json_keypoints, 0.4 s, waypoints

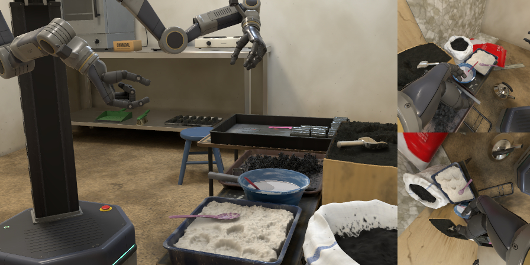R 578 167 382, 34 94 -9, -1 -9 -100, 13, tips 15 27 124, 16 66 125, 6 43 74, -10 40 66, -22 39 60. L 295 587 405, 3 -58 -82, -97 -20 11, 56, tips 15 -11 124, 24 -83 125, 6 -82 125, -10 -40 66, -21 -39 60. Camera 1610 -148 538, -89 39 -24, 41 91 -3
{"right": {"points": [536.8, 55.1, 392.5, 577.9, 169.0, 398.2, 577.7, 165.8, 364.9], "thumb": [14.9, 26.5, 124.5], "index": [15.6, 66.4, 125.0], "middle": [6.1, 43.5, 74.2], "ring": [-9.9, 40.2, 66.0], "little": [-21.5, 38.9, 59.5]}, "left": {"points": [291.1, 656.2, 502.7, 257.4, 579.4, 408.7, 331.8, 594.6, 400.7], "thumb": [14.9, -11.0, 124.1], "index": [23.8, -82.5, 125.2], "middle": [5.8, -82.1, 125.3], "ring": [-10.0, -40.1, 66.2], "little": [-20.9, -38.9, 59.7]}}

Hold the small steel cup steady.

{"right": {"points": [536.6, 55.1, 298.0, 577.7, 168.9, 303.6, 577.5, 165.7, 270.3], "index": [15.5, 66.9, 125.1], "middle": [6.2, 43.5, 73.8], "ring": [-9.9, 40.4, 66.6], "little": [-21.3, 38.9, 59.6]}, "left": {"points": [290.9, 655.5, 408.3, 256.9, 578.6, 314.5, 331.7, 593.9, 306.3], "thumb": [15.1, -10.5, 124.2], "index": [23.8, -83.2, 125.2], "ring": [-10.1, -40.1, 66.4], "little": [-20.5, -38.8, 59.7]}}
